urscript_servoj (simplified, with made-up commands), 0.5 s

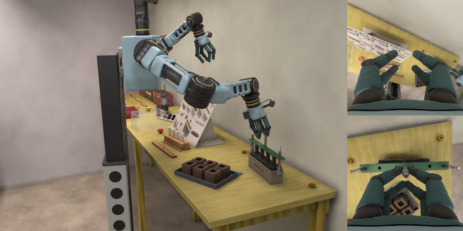R joints 50 47 -64 98 -128 76 -50, 536 -217 186, 29 1 -96, 12 -99 3, 3, tips 18 -9 130, 19 10 131, -19 5 130, -19 -5 130. L joints 80 75 -48 131 -89 107 1, 399 286 473, 32 5 -95, 59 -79 16, 29, tips 18 23 131, 19 -23 131, -19 -23 131, -19 23 131. Torso joints 903. Base. Camera 62 -1547 622, 7 97 -24, 100 -8 -4
right: servoj([0.8791, 0.8132, -1.1233, 1.7037, -2.2417, 1.3297, -0.8747])
right: rq_move(248)
right: set_thumb([0.018, -0.009, 0.130])
right: set_index([0.019, 0.010, 0.131])
right: set_middle([-0.019, 0.005, 0.130])
right: set_ring([-0.019, -0.005, 0.130])
left: servoj([1.3888, 1.3019, -0.8394, 2.2821, -1.5460, 1.8760, 0.0187])
left: rq_move(189)
left: set_thumb([0.018, 0.023, 0.131])
left: set_index([0.019, -0.023, 0.131])
left: set_middle([-0.019, -0.023, 0.131])
left: set_ring([-0.019, 0.023, 0.131])
set_torso([0.903])
set_base([0.000, 0.000, 0.0000])

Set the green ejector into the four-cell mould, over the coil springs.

right: servoj([0.8589, 0.8059, -1.1351, 1.6850, -2.2634, 1.2966, -0.8731])
right: rq_move(254)
right: set_thumb([0.018, 0.011, 0.120])
right: set_index([0.018, -0.024, 0.108])
right: set_middle([-0.019, -0.024, 0.109])
right: set_ring([-0.019, 0.024, 0.109])
left: servoj([1.3885, 1.3036, -0.8390, 2.2834, -1.5453, 1.8752, 0.0186])
left: set_middle([-0.019, -0.022, 0.131])
